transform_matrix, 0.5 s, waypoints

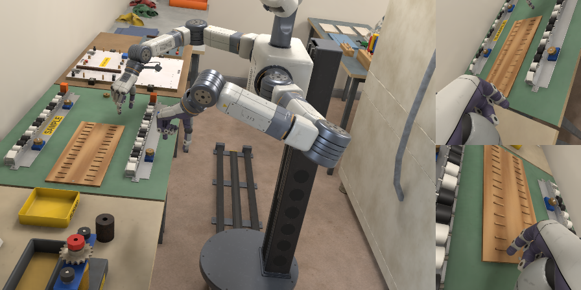R 592 -74 62, 0 0 -100, 45 89 0, 36, tips 15 12 124, 15 81 125, 7 43 74, -10 40 66, -21 39 60. L 359 441 226, 0 0 -100, -77 64 0, 41, tips 15 -8 125, 15 -86 126, 6 -43 75, -10 -41 66, -21 -39 59. Base. Camera 301 1512 813, -5 -88 -48, -99 -1 12
right matrix: -0.895 0.447 0.005 0.592 0.447 0.895 0.003 -0.074 -0.003 0.005 -1.000 0.062; gripper: 0.036; thumb: 0.015 0.012 0.124; index: 0.015 0.081 0.125; middle: 0.007 0.043 0.074; ring: -0.010 0.040 0.066; little: -0.021 0.039 0.060
left matrix: -0.642 -0.766 0.003 0.359 -0.766 0.642 0.004 0.441 -0.005 0.000 -1.000 0.226; gripper: 0.041; thumb: 0.015 -0.008 0.125; index: 0.015 -0.086 0.126; middle: 0.006 -0.043 0.075; ring: -0.010 -0.041 0.066; little: -0.021 -0.039 0.059
base: 0.000 0.000 0.000

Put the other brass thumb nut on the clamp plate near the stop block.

right matrix: -0.735 0.678 -0.001 0.691 0.678 0.735 0.003 -0.258 0.002 0.001 -1.000 0.061; gripper: 0.035; index: 0.015 0.082 0.125
left matrix: -0.642 -0.766 0.002 0.358 -0.766 0.642 0.005 0.441 -0.005 0.001 -1.000 0.225; gripper: 0.042; index: 0.015 -0.085 0.126; ring: -0.010 -0.041 0.065; little: -0.022 -0.039 0.059
